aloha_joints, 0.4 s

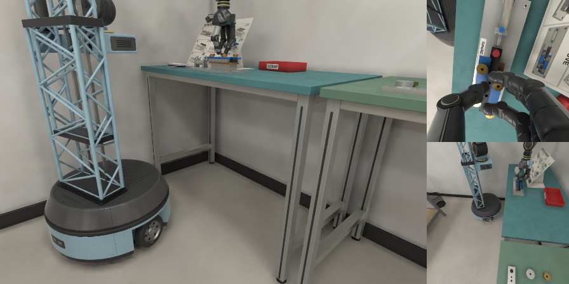R joints 66 25 17 116 -10 40 -34, 411 -449 955, 0 0 -100, 99 -16 0, 33, tips 0 -29 176, 30 -9 161, 0 27 178, -30 -17 149. Torso joints 479. Base. Camera -734 -1065 951, 81 47 -35, 50 -86 1
[1.151, 0.431, 0.291, 2.031, -0.183, 0.701, -0.587, 0.21, 0.000, -0.029, 0.176, 0.030, -0.009, 0.161, 0.000, 0.027, 0.178, -0.030, -0.017, 0.149, 0.479, 0.000, 0.000, 0.000]

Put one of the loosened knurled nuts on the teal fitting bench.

[0.995, 0.432, 0.102, 2.035, -0.064, 0.673, 0.029, 0.21, 0.000, -0.029, 0.176, 0.030, -0.009, 0.161, 0.000, 0.027, 0.178, -0.030, -0.017, 0.149, 0.479, 0.000, 0.000, 0.000]
